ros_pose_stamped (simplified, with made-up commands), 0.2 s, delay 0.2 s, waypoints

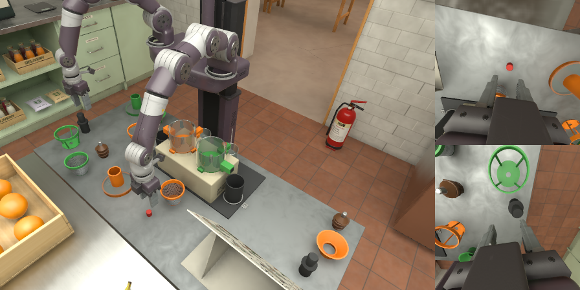R 460 -274 159, -1 0 -100, 31 -95 -1, 52. L 544 301 92, -1 0 -100, 5 -100 0, 42. Base. Camera 835 842 903, -56 -47 -68, -67 74 4
right_pose: {position: {x: 0.4601, y: -0.2735, z: 0.1594}, orientation: {x: -0.988, y: -0.154, z: 0.004, w: 0.002}}
right_gripper: {position: 0.0524}
left_pose: {position: {x: 0.5439, y: 0.3014, z: 0.0924}, orientation: {x: -1.000, y: -0.024, z: 0.004, w: 0.001}}
left_gripper: {position: 0.0419}
base: {forward: 0.0000, left: 0.0000, turn_left: 0.000}

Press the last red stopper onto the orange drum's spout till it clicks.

right_pose: {position: {x: 0.4596, y: -0.2734, z: 0.1595}, orientation: {x: -0.989, y: -0.150, z: 0.004, w: 0.002}}
left_pose: {position: {x: 0.5520, y: 0.2997, z: 0.0706}, orientation: {x: -1.000, y: -0.023, z: -0.002, w: 0.002}}
base: {forward: 0.0007, left: -0.0010, turn_left: 0.000}
